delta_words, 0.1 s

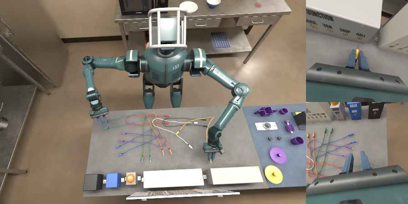R -346 983 332, 20 77 -61, -95 0 -30, 23. L 358 1100 126, 2 77 -64, -100 -2 -5, 11. Base. Camera 1159, -2 89 45, 100 2 0

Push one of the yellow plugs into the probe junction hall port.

R right 0 L near 3 close 11 B500500500
